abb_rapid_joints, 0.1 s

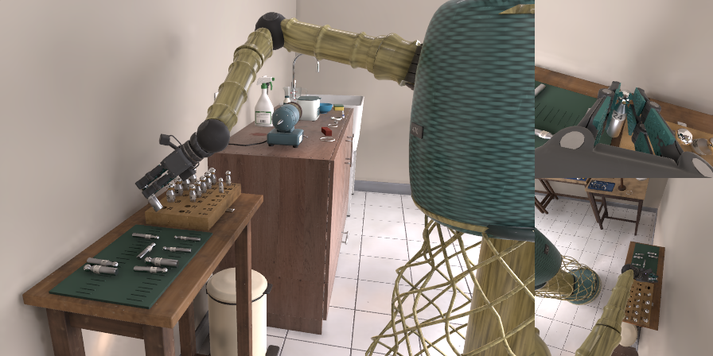R joints 108 40 48 112 30 60 120, 847 -206 122, 78 -12 -61, -25 -96 -13, 23. Torso joints 694. Camera 631 941 510, -9 -95 -31, -100 9 0
MoveAbsJ [107.8,39.7,47.8,112.3,29.7,60.2,120.3], vmax, fine, tool0;
g_MoveTo 23.2;
Set_torso [694.0];

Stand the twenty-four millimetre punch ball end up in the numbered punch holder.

MoveAbsJ [106.2,39.9,46.8,115.0,19.0,68.8,125.3], vmax, fine, tool0;
g_MoveTo 0.0;
